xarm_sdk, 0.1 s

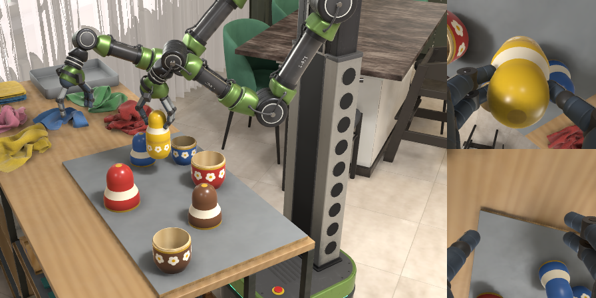R 710 -332 174, 0 0 -100, -94 -34 0, 89, tips 0 -54 146, 12 53 147, -12 53 147. L 553 -28 202, 0 1 -100, 67 -74 -1, 48, tips 0 31 144, 12 -34 146, -12 -34 147. Base. Camera 1257 1468 977, -48 -74 -47, -84 54 0
right.set_servo_cartesian([710.4, -331.6, 174.2, -180.0, 0.2, -70.4])
right.set_gripper_position(603)
right.move_thumb(0.0, -53.9, 145.6)
right.move_index(11.5, 52.6, 146.9)
right.move_middle(-11.5, 52.7, 146.7)
left.set_servo_cartesian([553.0, -28.0, 202.0, -179.5, -0.1, 41.9])
left.set_gripper_position(324)
left.move_thumb(0.0, 31.3, 143.7)
left.move_index(11.5, -33.7, 146.1)
left.move_middle(-11.5, -34.0, 146.5)
base.move(0.0, 0.0, 0.0)

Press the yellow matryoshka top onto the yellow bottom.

right.set_servo_cartesian([710.1, -331.6, 174.0, -179.9, 0.2, -70.4])
right.set_gripper_position(606)
right.move_thumb(0.0, -53.4, 145.5)
right.move_index(11.5, 52.4, 146.7)
right.move_middle(-11.5, 53.2, 146.5)
left.set_servo_cartesian([492.6, -48.9, 225.4, -178.8, 0.3, 35.9])
left.set_gripper_position(225)
left.move_thumb(0.0, 3.3, 134.4)
left.move_index(11.5, -8.0, 139.5)
left.move_middle(-11.5, -7.3, 139.7)
base.move(0.0, 0.1, 0.0)
